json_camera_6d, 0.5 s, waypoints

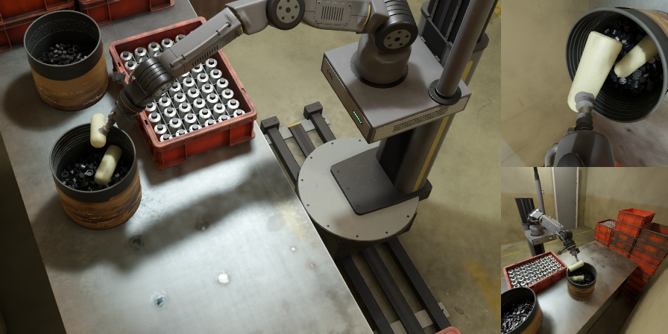R -357 -84 1803, -68 62 40, 53 3 85, 0. Base. Camera 1734, 4 -55 -83
{"arm": {"position": [-0.357, -0.084, 1.803], "rotation": [-0.510, -0.787, 0.346, 0.529, 0.030, 0.848], "gripper": 0.000}, "base": [0.000, 0.000, 0.000]}

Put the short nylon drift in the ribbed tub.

{"arm": {"position": [-0.375, -0.059, 1.842], "rotation": [-0.395, -0.762, 0.513, 0.618, 0.192, 0.762], "gripper": 0.000}, "base": [0.000, 0.000, 0.000]}
